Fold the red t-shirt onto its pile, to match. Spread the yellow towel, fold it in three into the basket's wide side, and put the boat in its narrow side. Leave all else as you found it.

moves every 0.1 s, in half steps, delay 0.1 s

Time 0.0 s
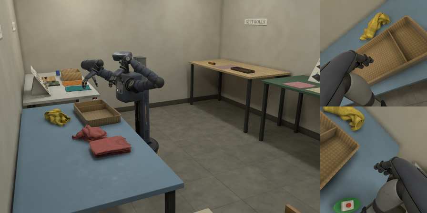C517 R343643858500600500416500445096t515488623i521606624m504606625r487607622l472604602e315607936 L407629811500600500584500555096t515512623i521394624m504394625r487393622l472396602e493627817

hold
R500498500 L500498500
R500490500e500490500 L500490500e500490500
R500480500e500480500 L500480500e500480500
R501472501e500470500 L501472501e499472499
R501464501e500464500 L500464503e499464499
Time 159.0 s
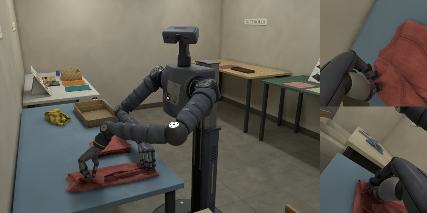C517 R486676556515586450525448418000t513543625i522551626m504553626r487547622l472549609e435641671 L420666519510597477598494518002t516466624i522450626m506450626r487453621l472451609e513610504

L518510457
L516514461
L513512467499500499500
L501506499494500497500
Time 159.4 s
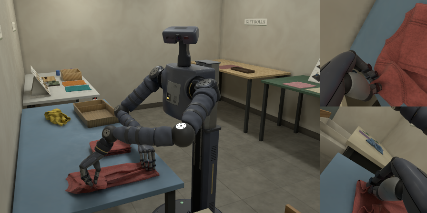C517 R486676556515586450525448418000t513543625i522551626m504553626r487547622l472549609e435641671 L423668511510597477598494518002t516466624i522450626m506450626r487453621l472451609e519610501

L487500536490500495500
L479494554487500495500e454496523
L476496554487500495500e452494525
L481506544490500495500
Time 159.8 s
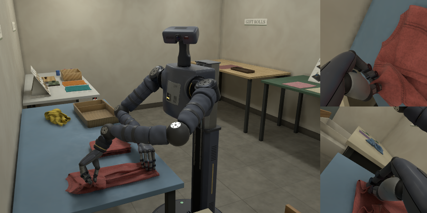C517 R486676556515586450525448418000t513543625i522551626m504553626r487547622l472549609e435641671 L420667520514594469598492518002t516466624i522450626m506450626r487453621l472451609e510610506

L487516533494500497500
L489520529496500498500
L490520531
L489520532496500498500
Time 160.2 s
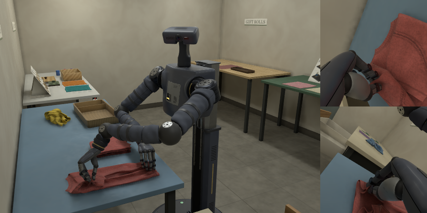C517 R486676556515586450525448418000t513543625i522551626m504553626r487547622l472549609e435642671 L417671527515593466598491519002t516466624i522450626m506450626r487453621l472451609e505612510

L489518529
L494510517499500499500
hold
hold
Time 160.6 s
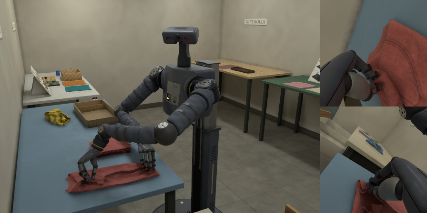C517 R486676556515586450525448418000t513543625i522551626m504553626r487547622l472549609e435642671 L415674530516592465598490519002t516466624i522450626m506450626r487453621l472451609e502614513

hold
Rt508540478
Rt506530485i497485493m501493495r500504500l499505501 Lt503470487i498514493m498506495r499494501l499495501
Rt504506496i499502499m500505498r499513500l499513501 Lt501494497i499493500m498488500r499485501l498485502
Rt502485500i498515501m500515500r500517501l499520501 Lt500514500i500478501m498477500r499476501l500474501
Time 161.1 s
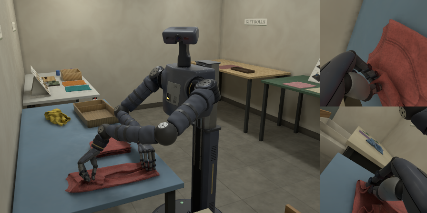C517 R486676556515586450525448418000t513544624i526550625m504555626r487551622l471553610e435642671 L415674530516592465598490519003t516465624i522448626m505447626r487448622l471445610e502614513

Rt502481500i496516500m500513499r500517500l500516500 Lt499519500i500474499r500477500
Rt502478500i498517499m500512500l501507499 Lt499522501i499478499m500485499r501485499
Rt500490500i498508499m500504500l502505499 Lt499510500i499490499m500492499r501491499l501493499
Rt500498500i499503500l501503499 Lt500502500i499498500
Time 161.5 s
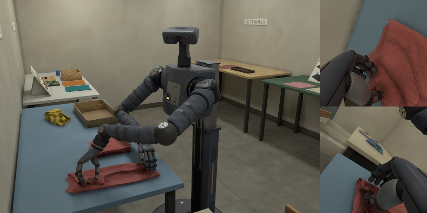C517 R486676556515586450525448418031t515524624i522569625m504570625r487568622l472568610e435642671 L415674530516592465598490519046t515484624i521422625m504425625r487425621l472424610e502614513

Rm500499500
hold
R500498500t500498500i500502500m500502500r500504500l500503500 Lt500501500i500499500m500499500r500499500l500498500
R500486503504500502500i500503500 L498490507
R498472504508500503500t500497500i500503500m500503500l500503500 L495478513t500502500i500498500m500498500r500498500l500497500
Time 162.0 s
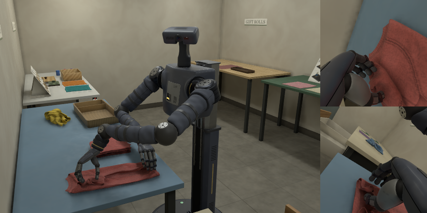C517 R486675556515586451525449418030t515524624i521569626m504570625r487570622l472572609e434641670 L416674530516592465598490519046t515484624i521423625m504423625r487422621l472420610e502613513

R497466506511500503500t500496500i500504500m500504500r500504500l500504500 L492470515
R498464507513500502500t500497500m500503500r500502500l500503500 L495468513
R494456511515504502500t500495500i500505500m500505500r500505500l500505500 L501460501506504503500
R488448514518510505500t500497500i500502500m500502500r500502500l500502500 L508452490514506506500
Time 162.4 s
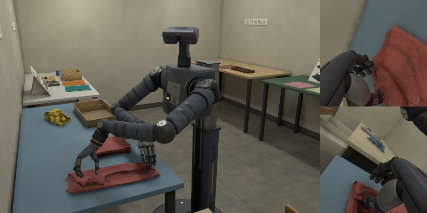C517 R485668558513590458526456414038t515520624i521574626m504574625r487574622l472576609e429634666 L414667533516592465598490518049t515485624i521421625m504421625r487421621l472418610e501611513

R485444516518512505500t500495500i500505500m500505500r500505499l500505500 L511448482520506507500e533476465
R486446518518512505500t500496500 L511450482518506505500e533476468
R489466512511508503500r500503500 L506468489511504503500e521486481
R497488506504502502500
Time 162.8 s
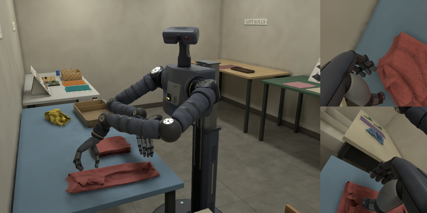C517 R482657562506595470519469407048t515515624i521579626m504579625r487579621l472581609e424626663 L416657530510597476599493513049t515485624i521421625m504421625r487421621l472418610e507607507

L500500500
L500500500
R499498499500502500500 L503498497
R484484509506512500500 L515484487504504502500
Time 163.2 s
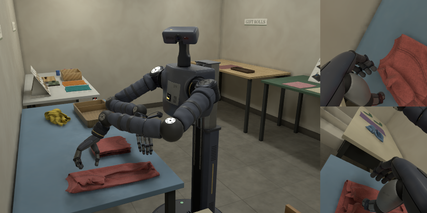C517 R481656562506595471519470407050t515515624i521579626m504579625r487580622l472582609e424626663 L416656530510597477599493512049t515485624i521421625m504421625r487421621l472418610e507606506

R468468521510522499500 L529470476507508502500
R459460526513528499500 L538462471510510502500
R456460526514530501500 L541460471510512502500
R456460526514530501500 L540460469510512502500
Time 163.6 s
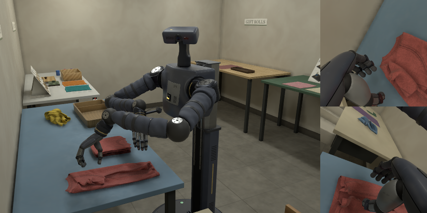C517 R474649567502597477503477403050t515515624i521579626m504579625r487580622l472582609e422621664 L423650525507598482600494506049t515485624i521421625m504421625r487421621l472418610e518604500

R458460528516530499500 L538462468510510502500
R456460526516530499500 L538462468510510502500
R453460526514528501500 L538460471510510502500
R445460526510526499500 L538460471510510502500
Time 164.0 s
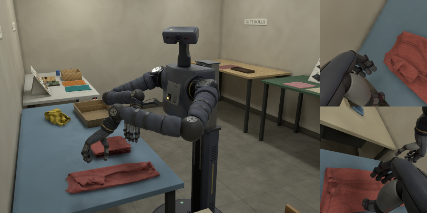C517 R464641573499599488480488403050t515515624i521579626m504579625r487580622l472582609e418613664 L431641519504599488600496497049t515485624i521421625m504421625r487421621l472418610e529600495

R435460524507524499500e489472526 L538462471508512503500
R428462522507522499500 L538462471508512503500
R425460522506522497500 L537462469510510502500
R427460521506522497500 L538460468510510502500e546480491
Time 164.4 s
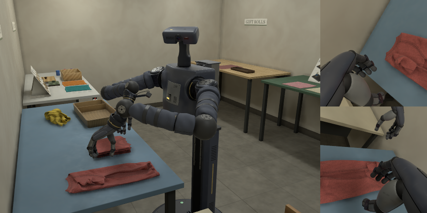C517 R449632579498600494463494407050t515514624i521579626m504579625r487580622l472582609e416607671 L439633512501600495599499488049t515485624i521421625m504421625r487421621l472418610e540597492

R428460522509522498500 L537462469508510500500
R428460522507524496500 L524476481506506500500
R431462522506522497500 L509494495
R454476515503514500500 L500500500
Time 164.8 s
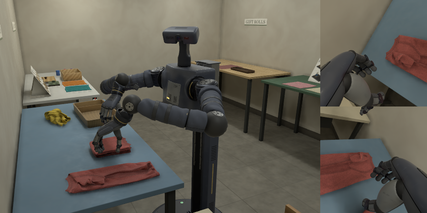C517 R434623584500600499447499415050t515515624i521579626m504579625r487580622l472582609e415600677 L446626507500600500598500483049t515485624i521421625m504421625r487421621l472418610e546595491

hold
hold
hold
hold
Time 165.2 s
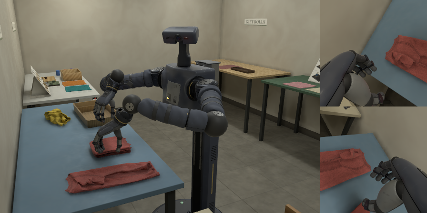C517 R430621585500600500443500418050t515515624i521579626m504579625r487580622l472582609e415599677 L446626507500600500599500483049t515485624i521421625m504421625r487421621l472418610e546595491

hold
hold
hold
hold
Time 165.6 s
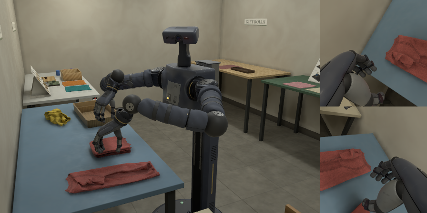C517 R430621585500600500443500418050t515515624i521579626m504579625r487580622l472582609e415599677 L445626507500600500599500483049t515485624i521421625m504421625r487421621l472418610e546595491

L485522511500514500500i500501500m500501500r500501500l500501500
L468544521500528500500t500499500m500501500r500502500l500502500
L461554525500534500500t501494500i500503500
L459552524500534500500t500498500i500502500m500502500r500502500
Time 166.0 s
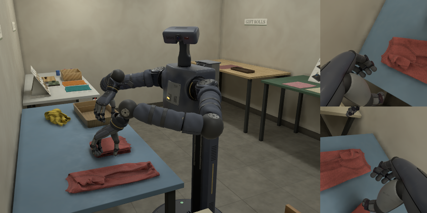C517 R430621585500600500444500417050t515515624i521579626m504579625r487580622l472582609e415599677 L440634511500600500594500466047t515484624i521422625m504422625r487422621l472420610e540599492

L462550524500534500500t501492500i500504500l500502500
L463550525500532500500t500500501i500501500m500502500r500502500
L463550525500532500500t500495500i500503500
L462550524500532500500t499501500i501500500r500502500l500502500
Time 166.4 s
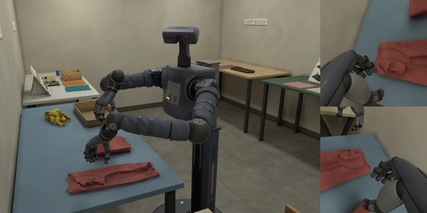C517 R430621585500600500444500417050t515515624i521579626m504579625r487580622l472582609e415599677 L432645516501600500583500444040t515480625i521425625m504424625r487424621l472421610e528605496

L462552524501532501500t500501500i500501500m500502500
L462550524500534503500t500501500i500501500m500503500r500502500l500502500
L462550524499534501500
L465550524500530500500m500501500
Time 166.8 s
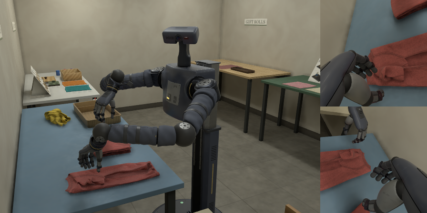C517 R430621585500600500444500417050t515515624i521579626m504579625r487580622l472582609e415599677 L423656521500600501566500425038t515480624i521427625m504426625r487426621l472423610e515610503

L474550519500518500500e460512528
L485550511
L491548505499500501500
L493548507
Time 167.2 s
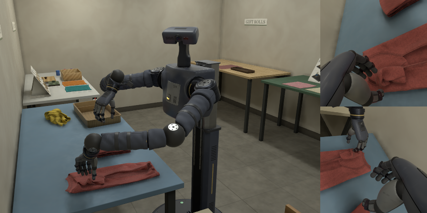C517 R430621585500600500444500417050t515515624i521579626m504579625r487580622l472582609e415599677 L419668525500600501559500420038t515480624i521427625m504427625r487426621l472423610e509614508

L494542505
L497534503
L500520500
hold
